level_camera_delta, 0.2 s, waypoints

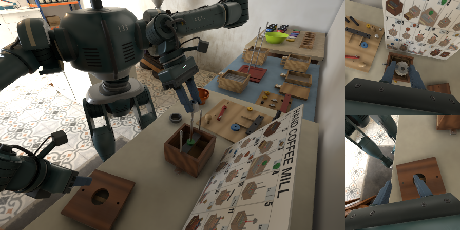R -266 420 265, 16 87 48, 95 0 -32, 59. L 54 280 405, 40 87 -28, -58 1 -82, 36. Base. Camera 512, -1 62 79, 100 2 0

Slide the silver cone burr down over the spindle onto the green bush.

L501504499500500500465 B500500500
